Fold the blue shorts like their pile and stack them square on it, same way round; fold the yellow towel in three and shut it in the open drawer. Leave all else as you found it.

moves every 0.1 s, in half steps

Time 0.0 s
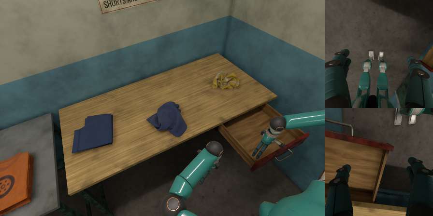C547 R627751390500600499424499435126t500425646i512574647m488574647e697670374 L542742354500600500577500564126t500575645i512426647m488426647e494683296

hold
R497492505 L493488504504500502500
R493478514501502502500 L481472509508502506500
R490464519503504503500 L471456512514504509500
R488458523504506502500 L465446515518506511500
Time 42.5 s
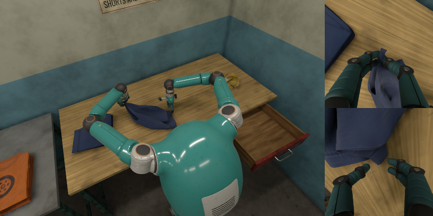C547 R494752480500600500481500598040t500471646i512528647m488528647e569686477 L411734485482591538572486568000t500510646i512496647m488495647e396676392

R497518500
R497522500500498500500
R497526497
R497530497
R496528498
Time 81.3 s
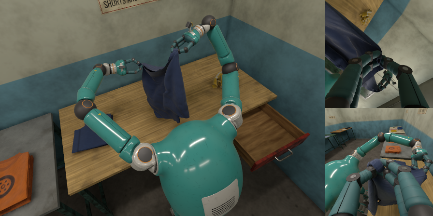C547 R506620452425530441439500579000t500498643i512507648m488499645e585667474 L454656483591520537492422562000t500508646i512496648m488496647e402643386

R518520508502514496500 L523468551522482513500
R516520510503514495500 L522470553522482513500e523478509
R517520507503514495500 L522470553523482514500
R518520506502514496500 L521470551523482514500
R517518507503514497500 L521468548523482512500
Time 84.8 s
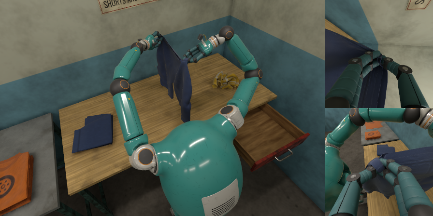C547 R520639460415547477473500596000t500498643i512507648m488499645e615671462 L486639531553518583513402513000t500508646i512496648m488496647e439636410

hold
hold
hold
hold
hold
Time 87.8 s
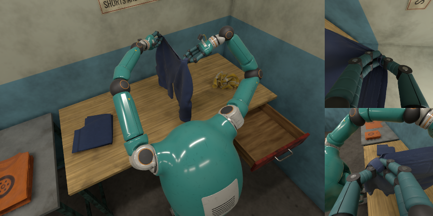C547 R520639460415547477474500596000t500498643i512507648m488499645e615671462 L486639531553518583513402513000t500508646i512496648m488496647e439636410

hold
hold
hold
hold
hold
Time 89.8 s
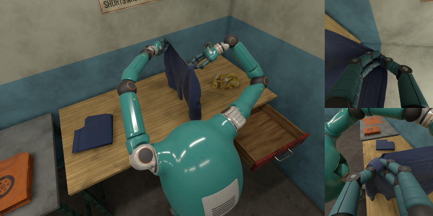C547 R529654465416548477473500596000t500498643i512507648m488499645e624680456 L494654536553519583513402514000t500508646i512496648m488496647e444644416

R466530482502498496500 L461532486498500504500
R464534481502498496500 L461534486495500504500
R463534479500498497500 L460536484495500504500
R460536479502498496500 L457538481495500504500
R458538479500498494500 L455538481497500505500
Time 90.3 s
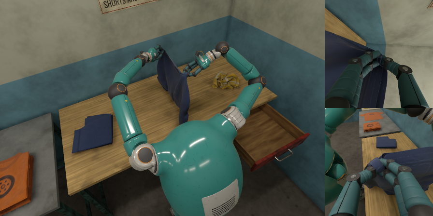C547 R519663461418552477473500596000t500498643i512507648m488499645e622682457 L484663532553523582517403517000t500508646i512496648m488496647e434644412

R456540477500498494500 L452540481497502505500
R456542477502498496500 L453544480495502504500
R455542476502498496500 L452544478495500504500
R451544474500498494500 L450546480497500505500
R449546472500498494500 L449546478495502507500
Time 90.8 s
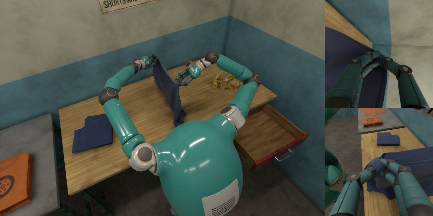C547 R507675455421556477472500596000t500498643i512508648m488499645e616683462 L472675526553529580522404519000t500508646i512496648m488496647e422648408

R449548472502498496500 L446550478495502507500
R447548472503496495500t500517490 L445550476495502507500
R447550472502496493500 L446552475494502505500
R445550471500498494500 L444550475494500505500
R445552471500498494500 L444552475495500507500
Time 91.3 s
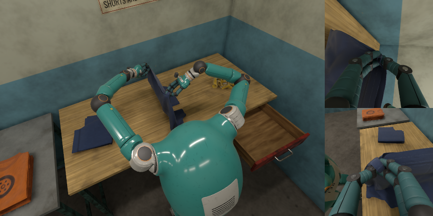C547 R493689448424561476470500595000t500498643i512508648m488499645e605687468 L458689520552535578528407524000t500508646i512496648m488496647e413653403

R444552469502498493500 L442552473495502507500
R444554469502498493500 L442554473495502507500e472516480
R443554468503498495500 L442554473495502507500
R443554468503498495500 L442552473494502505500
R443554468502498493500 L442554473494502505500
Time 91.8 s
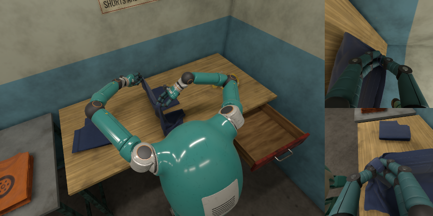C547 R479702442428565477469499595000t500498643i512508648m488499645e588692474 L445702513551541575533410527000t500508646i512496648m488496647e405658398

R443554471502498493500 L442554473495500507500
R443554471502498493500 L442554473495500507500
R444554469502498493500 L442554473494502508500
R446554468502498493500 L442552473495502507500
R444552469500498494500 L445552474495502507500
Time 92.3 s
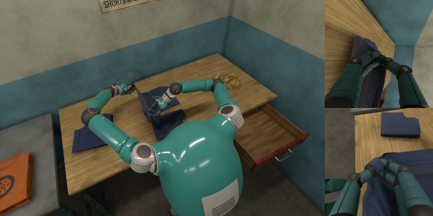C547 R463718434433571477468500595000t500499643i512508648m488499645e570699475 L428718506549548572540414530000t500508646i512496648m488496647e399664393

R445552471500498494500 L445552474495502507500
R447552469503496495500 L446550475495502507500
R448550471503496495500e439516487 L448550477494500505500e492518494
R448548471502498493500e440514486 L449548475494500505500
R451548471e442516482 L451546477495502507500
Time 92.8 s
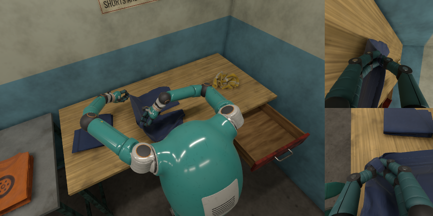C547 R449731428437575478467500594000t500499643i512508648m488499645e553704472 L414731500547555569546418534000t500508646i512496648m488496647e396670390

R451548471502498496500 L451546477495502507500
R452546473503498495500 L453544477497502505500
R455544473502498493500 L455542478497500505500
R456542474500498494500 L456540480495500504500
R458540476502498496500 L459538480495502504500
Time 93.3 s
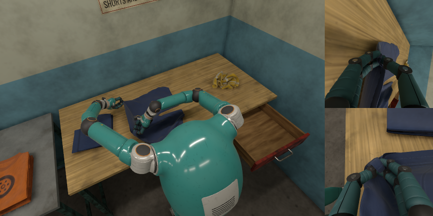C547 R437743422441578478466501594000t500499643i512508648m488499645e539708466 L402743494546559566550421536000t500508646i512496648m488496647e394677389

R463542476502498496500 L463540482497502505500
R469542479502498496500 L467540484497502505500
R474544483503498495500 L473540487495502507500
R480544486503500495500 L480542489495502507500
R483542486502500496500 L481540490495502507500
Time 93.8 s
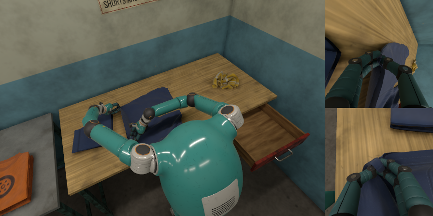C547 R429755419445581480466500594000t500499643i512508648m488499645e531712460 L395754490543564563555426538000t500508646i512496648m488496647e395684390

R485538486502498496500 L485536492495502507500
R492524491 L490522495
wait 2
R499500496
hold
R499500496
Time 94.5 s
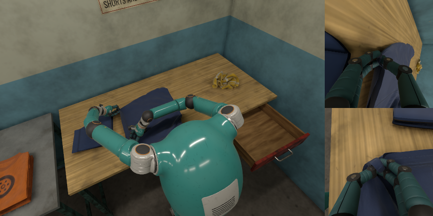C547 R428759418446582480465500594000t500499643i512508648m488499645e528714458 L393758489542566562557428539000t500508646i512496648m488496647e396688391

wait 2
Rt500513492i500482490m500489493 Lt500477487i500519490m500515492
Rt500496499i500499496m500507499 Lt500491493i500505495m500503496
Rt500474503i500521499m500522501 Lt500510498i500488498m500486499
Rt500467504i500527500m500535502 Lt500517499i500485498m500482500
Rt500468504i500528500 Lt500520501i500479500m500479501
R500502500t500480500i500517499m500521500 Lt500513501i500485501m500487501
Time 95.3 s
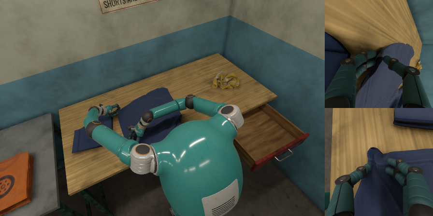C547 R428759417446582480465500594042t500470646i512531647m488528647e528714458 L393757490542566562557428538022t500522645i512484646m488481646e396687391

Rt500491499i500507499e497494503 Lt500504500i500488500m500494500
Li500491500m500499500
Rt500499500m500502500 Lt500499500i500492500
hold
Li500493501
hold
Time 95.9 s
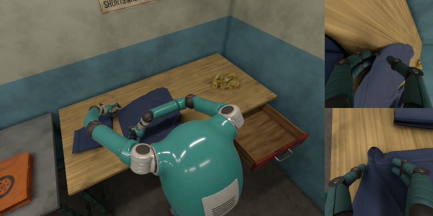C547 R428759417446582480465500594059t500461645i512538646m488537647e528714458 L393757490542567562558428538034t500526645i512475646m488475646e396687392

L496508495499500498500
Li500495501
hold
R496490501 L495504491i500496501
R493472501500502500500 L490498482
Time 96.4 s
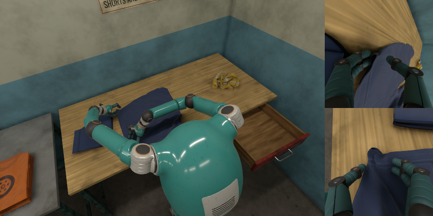C547 R428757418446582480465500594059t500461645i512538646m488537647e528713458 L393757489542567561558428539035t500526645i512473647m488475646e396687392

R490456501 L483490475i500497500
R489450496 L483482475i500498500
R493448498502500499500 L483476478i500499500
R501446504500502497500 L484472479e489472481
R509446513500504494500 L489468481i500503499e491466484
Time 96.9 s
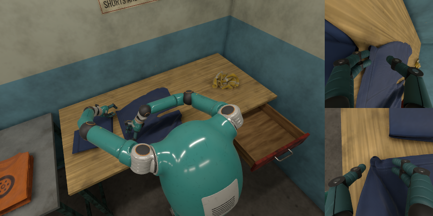C547 R427743418447583481466500594059t500461645i512538646m488537647e525706460 L388751483542567562557428539035t500526645i512472647m488475646e392681386

R516444518502506493500 L493462485497502505500e494460484
R516454515503504495500 L494466490497502508500e495464488
R509476508502502496500 Li500502500
L500498500
hold
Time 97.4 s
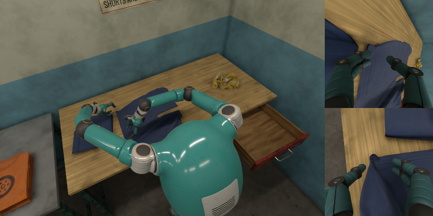C547 R429736421450585483469500595059t500461645i512538646m488537647e525700462 L387746481540569560560431539034t500526645i512475646m488475646e391675383

hold
R511474509500502497500t500493500i500508500m500508500 L500476500497500505500t500508500i500492500m500492500
R521446518502506496500t500484500i500516500m500516500e509458513 L500452500495500512500t500517500i500483500m500484500
R527432525502506493500t500481500i500519500m500519500 L500440497493500517500t500524500i500476500m500476500
R529438525502506490500 L498448494493502517500t500526500i500473500m500473500
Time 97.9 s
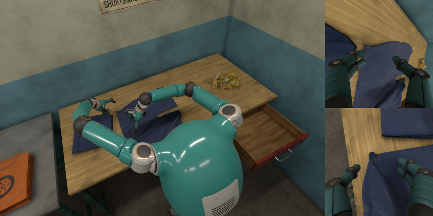C547 R434725425453587486472500596091t500445646i512553647m488553647e526693464 L387736481533575557567438542069t500544646i512458647m488458647e392666382

R540452531502508490500 L495450491493502517500
R553464539502508493500t500498500 L496446493492502515500
R562472544500508494500 L503446492492502515500
R566474543500508494500 L511452491492502515500m500499500e511456491
R566474543500508494500 L524458487492502515500e506462482
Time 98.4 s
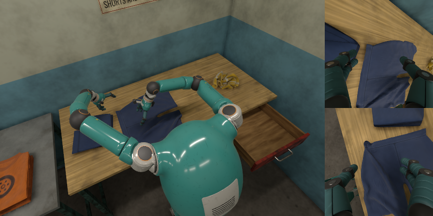C547 R450715435457590491480500598099t500442646i512557646m488557647e537687470 L388723478523583551575452544098t500558646i512443647m488443647e395653380

R565474544500508494500 L538464486492502512500e503466479
R566474546500508494500 L547468483492502512500e504470480
R566474546500508494500 L547466483492504512500e507468481
R568476544499508493500 L547468483492504512500e512466489
R566470546500508494500 L546460486494502511500e514464488
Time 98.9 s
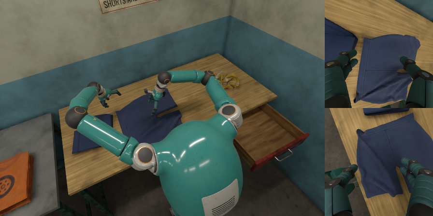C547 R468708448461592494487501599099t500442646i512557646m488557647e554683476 L399713473514588545582464545098t500558645i512443647m488443647e396643375

R566476546500508494500 L547470483492502512500e512472492
R565474544500508494500 L545468485492502512500e513472491
R564476543499508493500 L542468484494502511500e513476497
R564476543499508493500 L542470484491502511500e513478497
R561474542500508494500 L542468484494504511500
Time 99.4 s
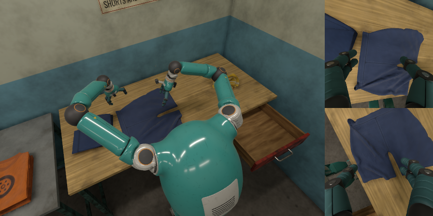C547 R486701460465594497495501600099t500442646i512557646m488557647e571678477 L411705469504592539586477546098t500558645i512443647m488443647e400636373

R560476541500508494500 L542472484494504511500
R558480539500506494500 L541474486492502509500e517480504
R557478538500506494500 L539472487492502509500e513486502
R554480538500508494500 L536474487492502509500e513486502
R551478535502508496500 L536474487495502510500e520478504
